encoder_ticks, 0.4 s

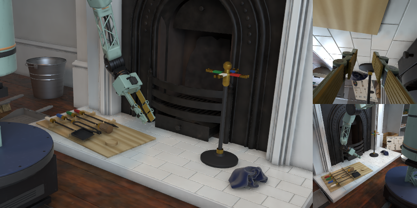R joints -10 105 54 123 -55 -25, 818 -103 169, -9 -71 -70, 99 -13 0, 42. Torso joints 9. Base. Camera -616 -1150 794, 78 54 -30, 58 -82 3
1940,3242,2657,3449,1423,1760,42,9,0,0,2048

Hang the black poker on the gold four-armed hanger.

1940,3242,2657,3449,1422,1760,42,9,0,116,2048
